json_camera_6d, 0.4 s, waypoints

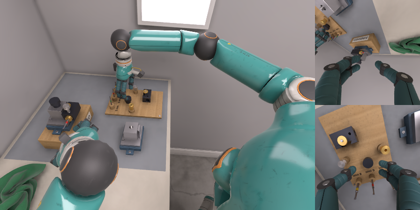R -133 -60 748, -4 69 73, -32 68 -66, 52, tips 0 -35 145, 12 34 147, -12 34 147. L -216 88 432, -53 2 85, -58 72 -37, 34, tips 0 26 146, 12 -25 147, -12 -25 147. Base. Camera 587, 4 -68 -73
{"right": {"position": [-0.133, -0.060, 0.748], "rotation": [0.946, 0.264, -0.191, -0.322, 0.679, -0.660], "gripper": 0.052, "thumb": [0.000, -0.035, 0.145], "index": [0.012, 0.034, 0.147], "middle": [-0.012, 0.034, 0.147]}, "left": {"position": [-0.216, 0.088, 0.432], "rotation": [0.620, 0.689, 0.374, -0.579, 0.724, -0.375], "gripper": 0.034, "thumb": [0.000, 0.026, 0.146], "index": [0.012, -0.025, 0.147], "middle": [-0.012, -0.025, 0.147]}, "base": [0.000, 0.000, 0.000]}

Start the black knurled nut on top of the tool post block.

{"right": {"position": [-0.135, -0.036, 0.774], "rotation": [0.946, 0.264, -0.189, -0.321, 0.678, -0.662], "gripper": 0.034, "thumb": [0.000, -0.029, 0.144], "index": [0.012, 0.029, 0.146], "middle": [-0.012, 0.028, 0.146]}, "left": {"position": [-0.216, 0.088, 0.432], "rotation": [0.620, 0.689, 0.374, -0.579, 0.724, -0.375], "gripper": 0.034, "thumb": [0.000, 0.027, 0.145], "index": [0.012, -0.025, 0.147], "middle": [-0.012, -0.025, 0.147]}, "base": [0.000, 0.000, 0.000]}
